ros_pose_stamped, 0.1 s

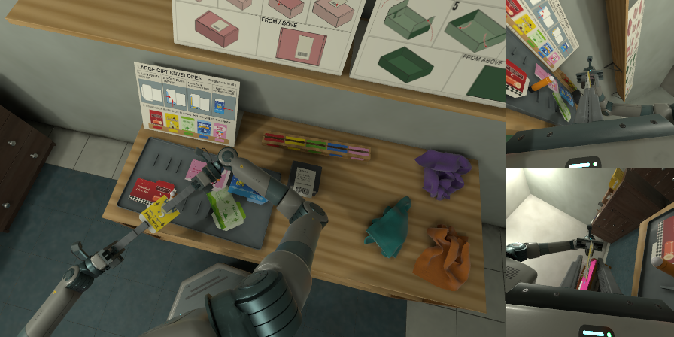R 451 -89 205, -22 97 -11, 35 -2 -94, 36. L 430 4 194, 22 -97 11, -34 2 94, 0. Base. Camera 137 -239 1131, 31 -17 -93, -45 -89 1
right_pose: {position: {x: 0.4507, y: -0.0894, z: 0.2045}, orientation: {x: -0.715, y: -0.207, z: -0.039, w: 0.667}}
right_gripper: {position: 0.0359}
left_pose: {position: {x: 0.4296, y: 0.0041, z: 0.1943}, orientation: {x: 0.668, y: -0.036, z: 0.205, w: 0.715}}
left_gripper: {position: 0.0000}
base: {forward: 0.0000, left: 0.0000, turn_left: 0.000}

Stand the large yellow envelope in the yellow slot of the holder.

right_pose: {position: {x: 0.4198, y: -0.0542, z: 0.1925}, orientation: {x: -0.714, y: -0.207, z: -0.039, w: 0.667}}
right_gripper: {position: 0.0419}
left_pose: {position: {x: 0.4294, y: 0.0040, z: 0.1943}, orientation: {x: 0.667, y: -0.037, z: 0.205, w: 0.715}}
base: {forward: -0.0001, left: 0.0000, turn_left: 0.000}
